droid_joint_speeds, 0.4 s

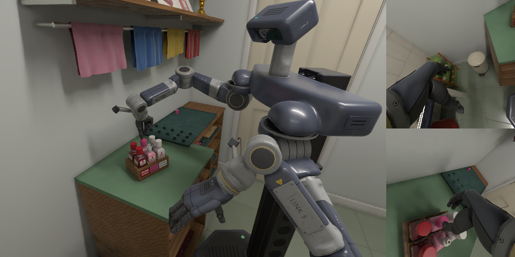R joints 30 98 -105 75 75 -103 134, 543 -274 191, -1 0 -100, -2 -100 0, 41, tips 15 19 124, 24 74 125, 7 75 125, -10 40 65, -22 39 59. L joints 101 61 -55 144 78 -102 27, 293 294 264, 0 0 -100, -100 0 0, 96, tips 15 12 123, 21 -106 124, 4 -106 125, -13 -107 122, -28 -104 102. Torso joints 583. Base. Camera 336 617 678, -5 -89 -45, -100 4 4

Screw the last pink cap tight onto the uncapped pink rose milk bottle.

[0.45, -0.05, -0.12, 0.00, -0.22, 0.40, -0.43, 0.57, 0.000, 0.000, 0.000, 0.000, 0.000, 0.000, 0.000, 0.000, 0.000, 0.000, 0.000, 0.000, 0.002, -0.003, 0.002, 0.00, -0.01, -0.01, -0.01, -0.01, 0.00, -0.01, 0.00, 0.000, 0.000, 0.000, 0.000, 0.000, 0.000, 0.000, 0.000, 0.000, 0.000, 0.000, 0.000, 0.000, 0.000, 0.000, 0.001, 0.000, 0.000, 0.000]
